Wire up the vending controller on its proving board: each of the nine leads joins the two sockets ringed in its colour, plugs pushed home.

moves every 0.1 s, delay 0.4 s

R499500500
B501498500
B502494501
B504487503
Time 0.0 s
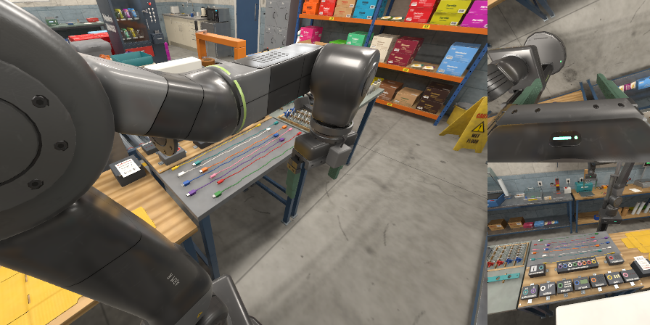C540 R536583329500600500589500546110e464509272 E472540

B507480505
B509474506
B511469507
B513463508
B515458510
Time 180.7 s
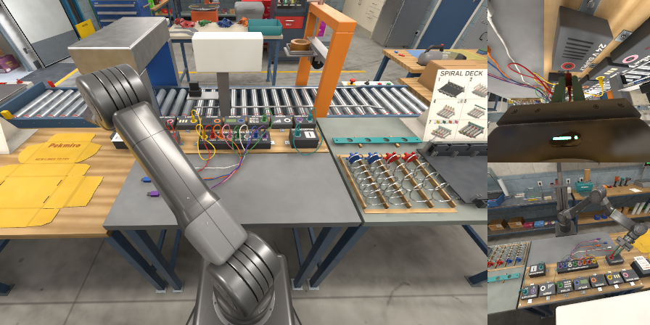C545 R421629425563574523465500594013e436550345 E500545

R502503500
R503505500
R503507500
R502507500
R501510499
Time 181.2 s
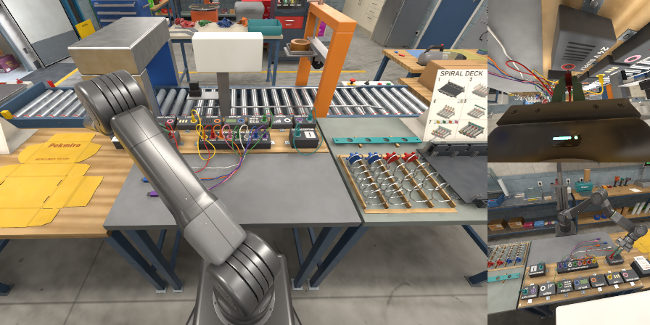C545 R421630426568569525465500594013e434552346 E500545

R501515499500500501500
R501519500
R502520500
hold
hold
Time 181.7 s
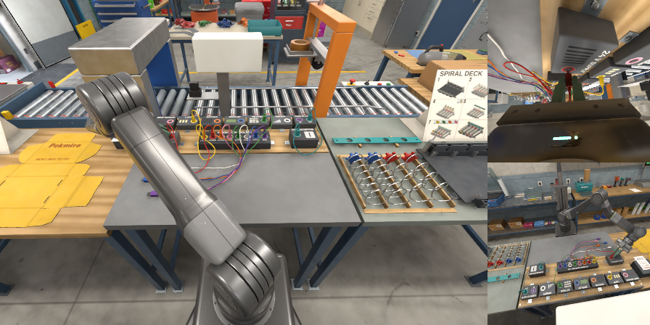C545 R421631426569568526465499594013e433553347 E500545

hold
R503506500499500501500
R501499499500500500500
R501497499
hold
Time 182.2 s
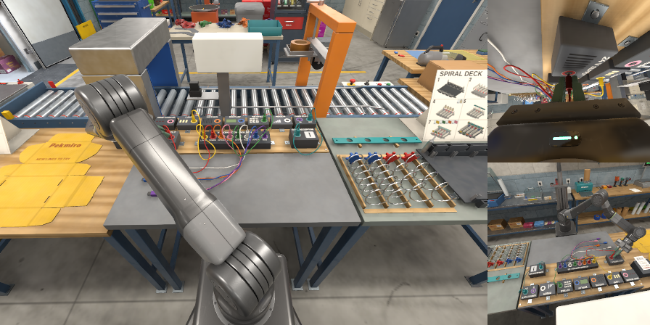C545 R421633426569567527465498594013e432554347 E500545

hold
hold
hold
hold
R503502500499500501500
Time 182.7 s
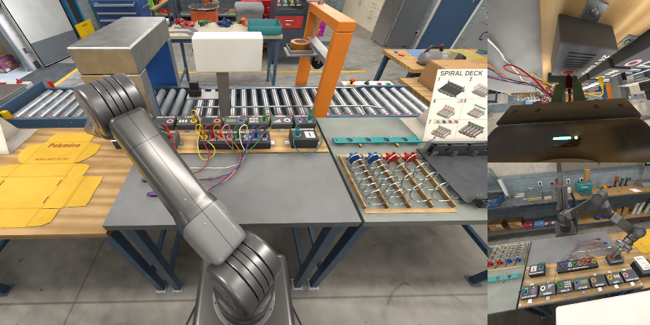C545 R421632425569567527465499594013e433553346 E500545

R504506501498500502500
R504510501
R503515501
R503517501
hold
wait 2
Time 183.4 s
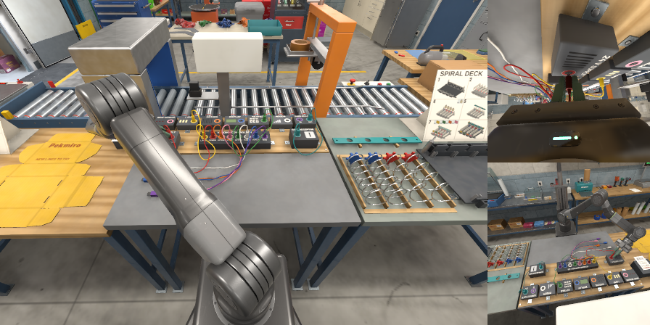C545 R421633426569568526465499594013e432554347 E500545

hold
R503505500499500501500
R501499499500500500500
R501497499
hold
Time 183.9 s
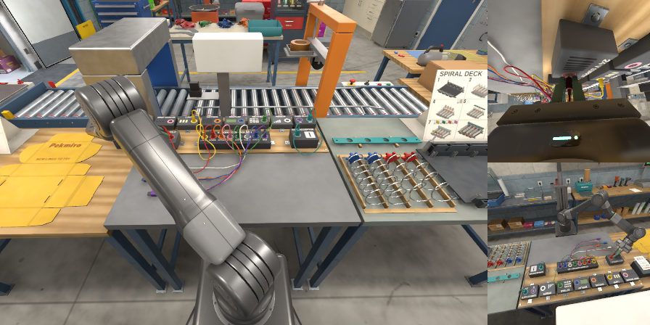C545 R421634426569567527465499594013e432555347 E500545

hold
hold
hold
hold
R503501500499500501500
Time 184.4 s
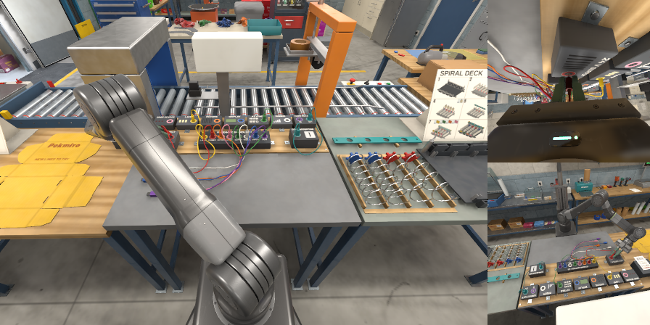C545 R421633425569567527465499594013e432554346 E500545

R505503502498500502500
R505508502499500502500
R503513500
R502514500
R503514500
hold
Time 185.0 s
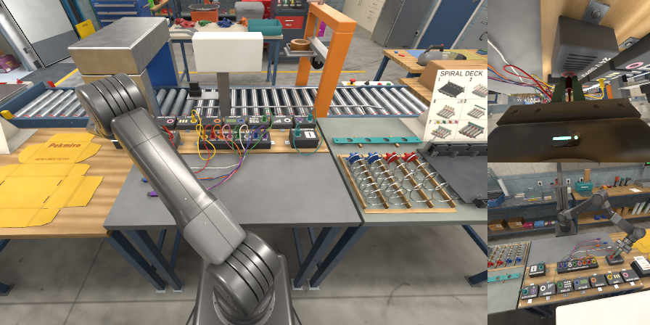C545 R421634426568569526465499594013e433554347 E500545

hold
R503505500499500501500
R501499499500500500500
R501498499
R501498499
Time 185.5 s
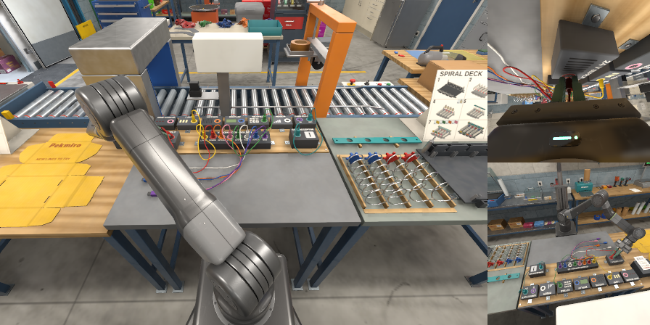C545 R421634426569567527465499594013e432555347 E500545

hold
hold
hold
hold
R500499499
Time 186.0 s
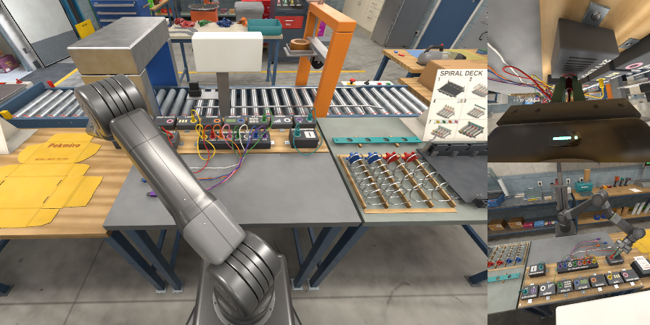C545 R421634425569567527465499594013e432554346 E500545

hold
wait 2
R503502500499500500500
R505505501498500501500
R504510501
R504516500
